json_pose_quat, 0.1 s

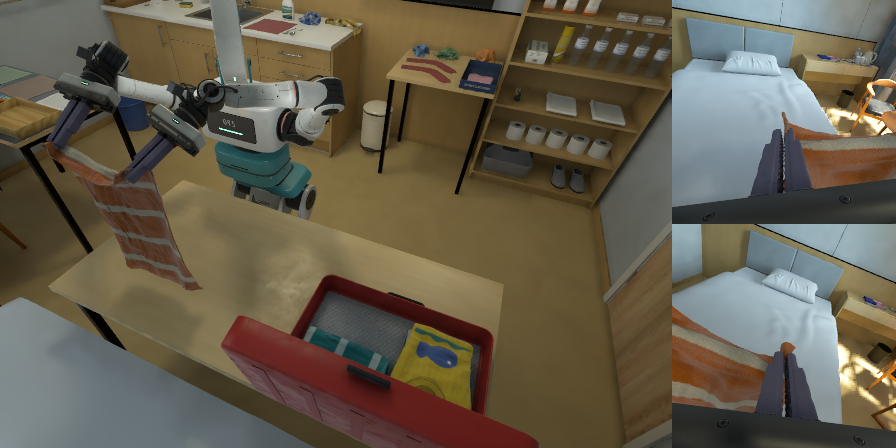R 638 -97 506, 89 8 -44, 17 -97 18, 4. L 648 129 486, 89 -24 -39, -13 -95 30, 4. Base. Camera 1075 787 968, -68 -27 -69, -40 92 3
{"right": {"position": [0.638, -0.097, 0.506], "rotation": [0.030, 0.841, 0.121, 0.526], "gripper": 0.004}, "left": {"position": [0.648, 0.129, 0.486], "rotation": [0.163, 0.832, 0.028, 0.530], "gripper": 0.004}, "base": [0.000, 0.000, 0.000]}

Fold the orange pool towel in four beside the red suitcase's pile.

{"right": {"position": [0.654, -0.102, 0.503], "rotation": [0.023, 0.841, 0.091, 0.533], "gripper": 0.002}, "left": {"position": [0.662, 0.126, 0.487], "rotation": [0.123, 0.832, 0.022, 0.540], "gripper": 0.005}}
